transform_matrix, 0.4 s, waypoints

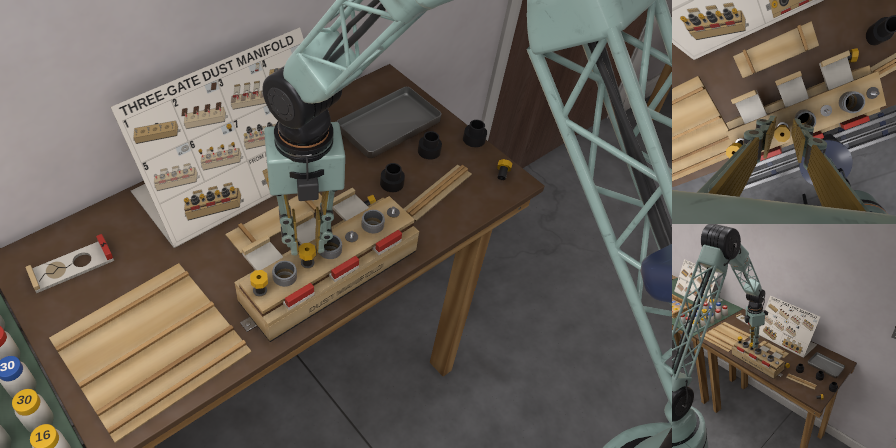R 714 124 135, 0 0 -100, -51 -86 0, 33. Camera 69 572 1117, 50 -40 -77, -61 -79 1
matrix: 0.862 -0.508 -0.001 0.714 -0.508 -0.862 0.001 0.124 -0.001 0.000 -1.000 0.135; gripper: 0.033

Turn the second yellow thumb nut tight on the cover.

matrix: 0.860 -0.510 0.001 0.693 -0.510 -0.860 -0.001 0.141 0.001 0.000 -1.000 0.136
